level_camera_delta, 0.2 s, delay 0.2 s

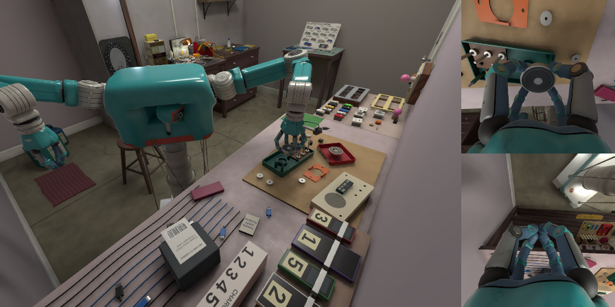R -561 421 520, 0 100 0, 99 0 16, 5, tips 0 -9 124, 9 0 124, 0 9 123, -9 0 123. L 209 474 654, -1 100 -1, 5 -1 -100, 49, tips 0 31 122, 31 0 122, 0 -32 122, -32 0 123. Base. Camera 598, -1 60 80, 100 2 0

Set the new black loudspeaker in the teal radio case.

R500500500500500500499t500500500i500500500m500500499r500500500 L495523543500500500485t500485495i478500492m500522492r522500492 B500500500
